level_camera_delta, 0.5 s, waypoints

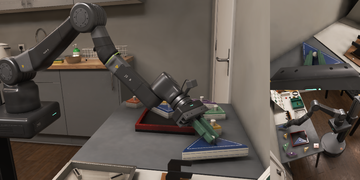R 212 318 637, 52 58 -63, -77 0 -64, 17. Base. Camera 387, -1 25 97, 100 5 0

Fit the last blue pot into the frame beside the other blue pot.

R493438563505467508483 B500500500
